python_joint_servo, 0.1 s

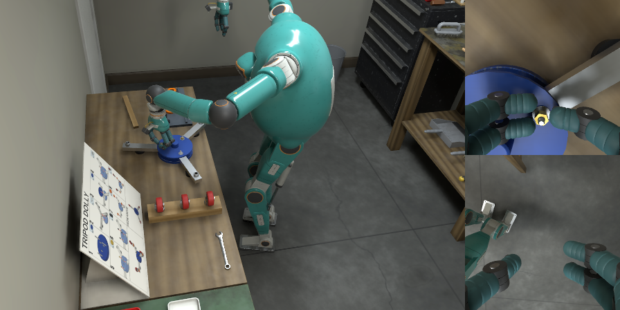R joints 70 96 -41 131 -69 96 -62, 307 -310 210, 0 0 -100, 47 -88 0, 40, tips 0 -29 145, 12 28 146, -12 28 146. L joints 64 80 -62 99 -91 81 5, 444 381 40, -1 0 -100, 88 -48 -1, 10, tips 0 14 130, 12 -12 130, -12 -13 131. Torso joints 484. Base. Camera 46 1694 1187, 6 -75 -66, -99 -13 5
right.servo_j([1.226, 1.683, -0.719, 2.283, -1.203, 1.668, -1.084])
right.gripper.move(0.040)
right.move_thumb(0.000, -0.029, 0.145)
right.move_index(0.012, 0.028, 0.146)
right.move_middle(-0.012, 0.028, 0.146)
left.servo_j([1.110, 1.392, -1.078, 1.729, -1.581, 1.406, 0.084])
left.gripper.move(0.010)
left.move_thumb(0.000, 0.014, 0.130)
left.move_index(0.012, -0.012, 0.130)
left.move_middle(-0.012, -0.013, 0.131)
torso.move(0.484)
base.move(0.000, 0.000, 0.000)

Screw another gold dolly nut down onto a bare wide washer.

right.gripper.move(0.039)
right.move_index(0.012, 0.027, 0.146)
left.servo_j([1.111, 1.390, -1.078, 1.728, -1.581, 1.407, 0.087])
left.move_index(0.012, -0.013, 0.130)
